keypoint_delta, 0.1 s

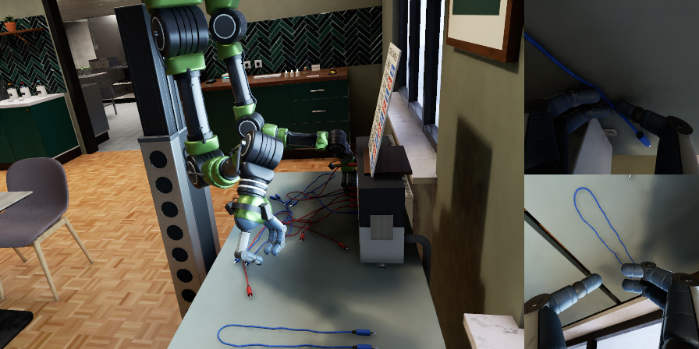R -46 468 701, 14 99 -9, 64 -2 77, 24, tips 0 -21 129, 12 20 130, -12 20 131. L 304 679 1455, 13 98 -16, 53 7 85, 10, tips 0 12 127, 12 -22 127, -12 -9 131. Base. Camera 679, -4 36 93, 99 11 0

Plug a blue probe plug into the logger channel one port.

R501500500496500497502500503t500500501i500500500m500500500 L498508500497500495502500502t500498502i500498503m500505500 B500500500
